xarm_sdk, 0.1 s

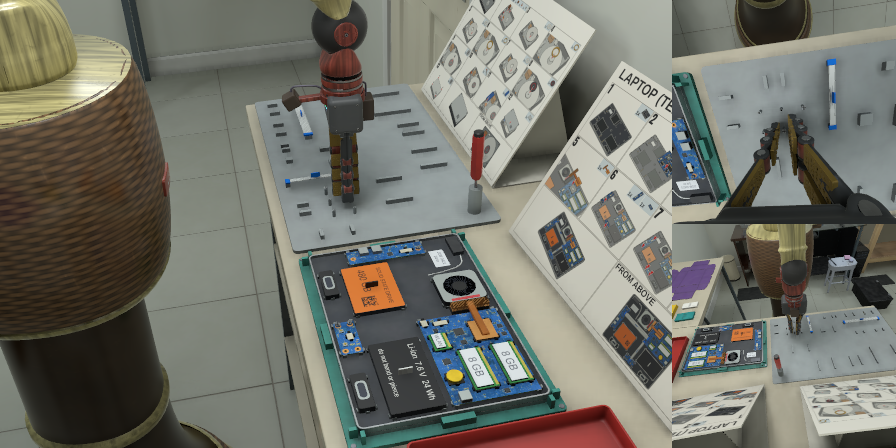R 482 58 885, 0 0 -100, -1 100 0, 13. Camera 384 -1005 1539, 6 82 -56, 99 -10 -5
arm.set_servo_cartesian([482.4, 58.1, 885.0, -179.9, -0.1, -179.6])
arm.set_gripper_position(85)

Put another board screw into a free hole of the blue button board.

arm.set_servo_cartesian([482.1, 58.0, 885.1, -179.9, 0.0, -179.5])
arm.set_gripper_position(0)
